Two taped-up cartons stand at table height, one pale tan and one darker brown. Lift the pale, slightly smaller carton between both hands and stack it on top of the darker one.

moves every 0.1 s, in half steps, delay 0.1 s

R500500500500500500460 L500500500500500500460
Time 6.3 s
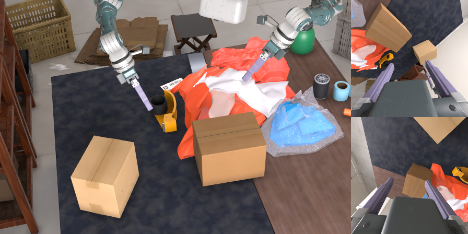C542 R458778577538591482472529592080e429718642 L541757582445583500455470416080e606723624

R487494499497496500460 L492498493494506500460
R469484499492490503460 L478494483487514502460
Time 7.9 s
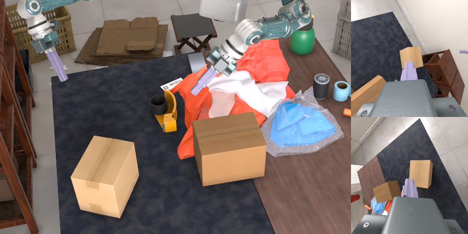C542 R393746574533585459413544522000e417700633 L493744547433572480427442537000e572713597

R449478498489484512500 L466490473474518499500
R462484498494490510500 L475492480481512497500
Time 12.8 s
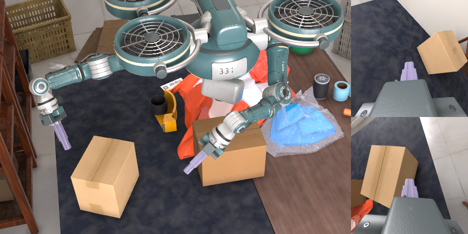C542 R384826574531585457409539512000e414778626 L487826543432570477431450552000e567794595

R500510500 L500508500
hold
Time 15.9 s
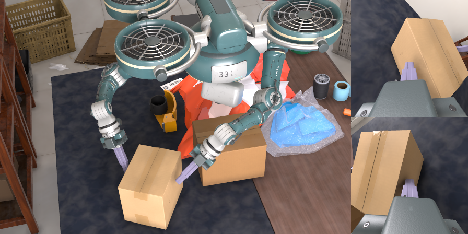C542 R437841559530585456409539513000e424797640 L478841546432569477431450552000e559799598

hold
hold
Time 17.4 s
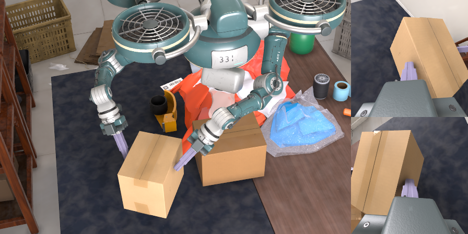C542 R438821559530585457408538513000e423779639 L479822546433571477430451552000e559780598

R505456497e501458498 L489450504e497458500
R505456497e500458500 L489452504e497458500
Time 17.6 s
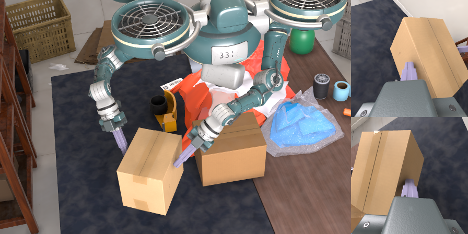C542 R438817559530585457408538513000e423774639 L479818546433571477430451552000e559776598

R505458497e501460498 L489454504e497460500
R505458497e501462498 L488456505e496460502
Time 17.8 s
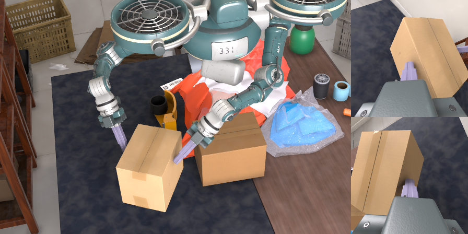C542 R438813559530585457408538513000e423770639 L479814546433571477430451552000e559772598

R505454497e501460498 L488450505e497458500
R505454497e501460498 L489450504e497458500
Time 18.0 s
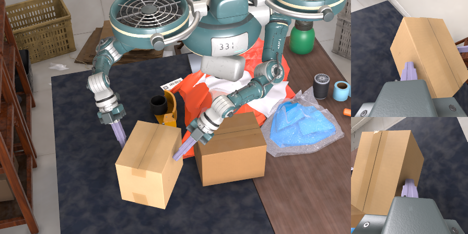C542 R438809559530585457408538513000e423766639 L479809546433571477430451552000e559767598

R505454497e501458498 L489450504e497458500
R507458495e501458498 L489452504e496458502
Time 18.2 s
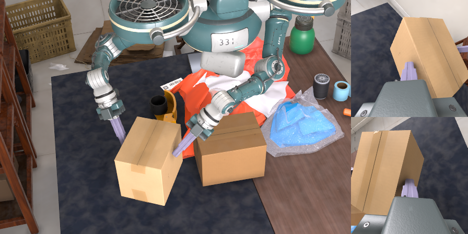C542 R438804559530585457408538513000e423762639 L479805546433571477430451552000e559763598

R505454497e500456500 L489450504e496456502
R505452497e500456500 L489448504e497456500
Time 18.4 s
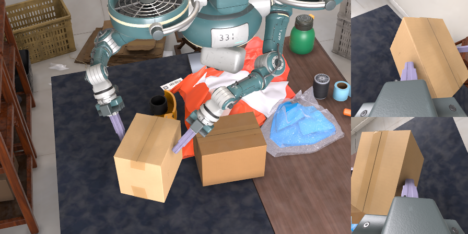C542 R438800559530585457408538513000e423757639 L479800546433571477430451552000e559758598

R505454497e501458498 L488450505e497458500
R505454497e501460498 L489450504e497458500
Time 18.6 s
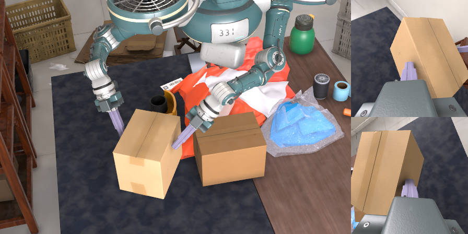C542 R438795559530585457408538513000e423752639 L479796546433571477430451552000e559754598

R505456497e501460498 L489452504e496458502
R505452497e501458498 L489450504e497458500
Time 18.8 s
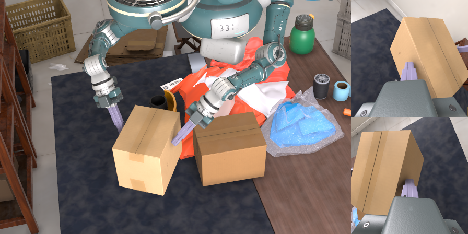C542 R438791559530585457408538513000e423748639 L479792546433571477430451552000e559750598

R505454497e500458500 L488450505e497458500
R505456497e500460500 L489450504e497458500
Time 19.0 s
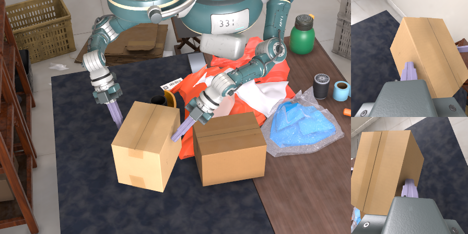C542 R438786559530585457408538513000e423744639 L479787546433571477430451552000e559745598

R505460497e501462498 L489454504e496460502
R505456497e501460498 L489452504e496458502
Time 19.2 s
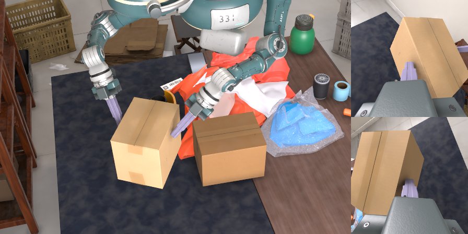C542 R438782559530585457408538513000e423740639 L479783546433571477430451552000e559741598

R505456497e501458498 L489452504e496458502
R505454497e500458500 L489450504e497456500
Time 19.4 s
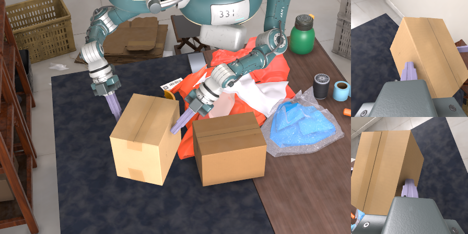C542 R438778559530585457408538513000e423735639 L479779546433571477430451552000e559737598

R505456497e500460500 L489454504e496458502
R505462497e503462500 L489460504e495460503
